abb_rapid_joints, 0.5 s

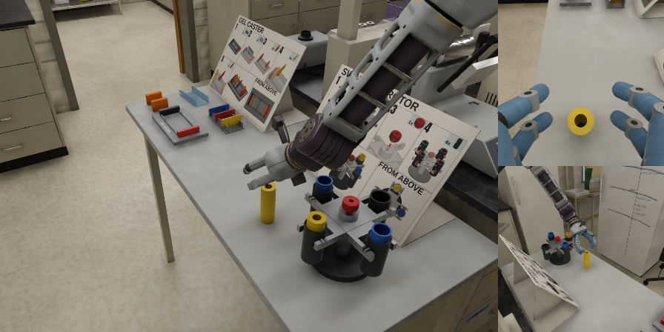R joints -1 48 101 88 -34 44, 877 -123 142, 45 -54 -70, -77 -64 0, 69, tips 18 -42 147, 18 43 147, -18 42 146, -18 -42 146. Torso joints 549. Base. Camera 792 602 680, 14 -80 -58, -99 -17 0
MoveAbsJ [-1.4,48.3,101.0,88.0,-33.8,43.6], vmax, fine, tool0;
g_MoveTo 68.8;
Set_thumb [18.4,-42.3,146.6];
Set_index [18.4,42.6,146.8];
Set_middle [-18.4,42.5,146.3];
Set_ring [-18.4,-42.4,146.3];
Set_torso [549.3];
Set_base [0.0,0.0,0.0];

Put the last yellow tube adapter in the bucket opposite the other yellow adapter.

MoveAbsJ [-1.4,51.3,100.3,84.8,-33.6,47.8], vmax, fine, tool0;
g_MoveTo 31.5;
Set_thumb [18.4,-22.3,146.7];
Set_index [18.4,22.9,146.9];
Set_middle [-18.4,22.1,146.4];
Set_ring [-18.4,-22.1,146.4];
Set_base [0.1,-0.1,0.0];
